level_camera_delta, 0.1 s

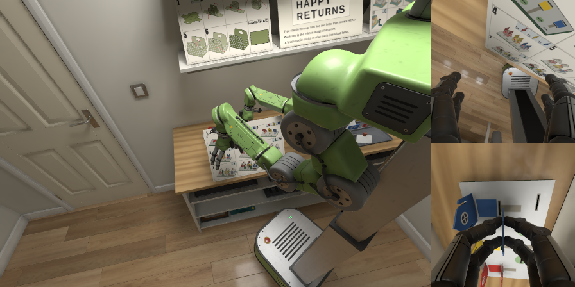R 103 851 938, -15 99 5, 24 9 -97, 0, tips 18 -6 146, 18 7 146, -18 6 147, -18 -6 146. L -15 713 580, 0 100 0, 79 0 61, 126, tips 18 74 147, 18 -74 147, -18 -74 147, -18 74 147. Base. Camera 932, -7 73 68, 100 10 0

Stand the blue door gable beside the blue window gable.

R501502500500500500501t500513494i500482491m500480490r500520489 L500500500 B500500500
